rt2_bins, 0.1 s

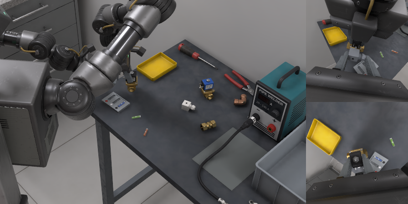R 473 -363 92, 13 -25 -96, -99 -11 -11, 30. L 457 -298 93, 17 -84 -52, -99 -13 -11, 48. Camera -929 -554 1360, 71 5 -71, 9 -100 2

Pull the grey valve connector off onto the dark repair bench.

0 131 123 128 128 128 133 254 128 128 127 128 128 128 165
